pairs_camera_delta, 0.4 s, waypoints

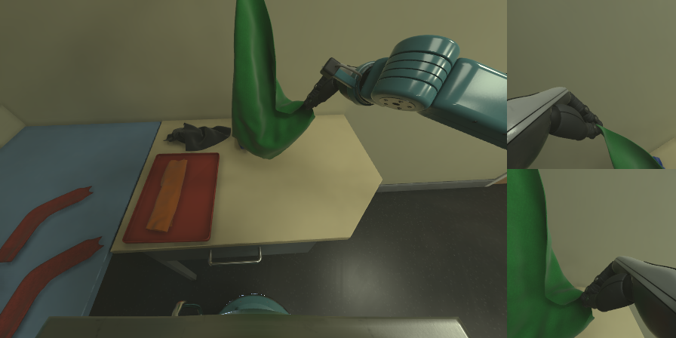R 134 -158 441, -42 27 86, 30 -86 42, 0, tips 12 42 125, 21 45 124, 4 51 125. L -26 -338 278, 22 21 95, 7 97 -23, 0, tips 14 -46 124, 23 -51 126, 4 -44 123. Base. Head 0 52. Camera 1359, 0 -62 -78

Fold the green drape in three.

R: position x=+1 y=-1 z=-1 rotation rx=+0.0 ry=+0.0 rz=+0.0 thumb thumb_x=+5 thumb_y=+26 thumb_z=-11 index index_x=-1 index_y=-13 index_z=-6 middle middle_x=+1 middle_y=-9 middle_z=-5 | L: position x=+1 y=+1 z=+0 rotation rx=+0.1 ry=+0.0 rz=+0.0 thumb thumb_x=+4 thumb_y=-25 thumb_z=-12 index index_x=-4 index_y=+19 index_z=-10 middle middle_x=+1 middle_y=+5 middle_z=-3 | base forward=+0 left=+0 turn_left=+0.0 | head pan=+0.0 tilt=-0.1
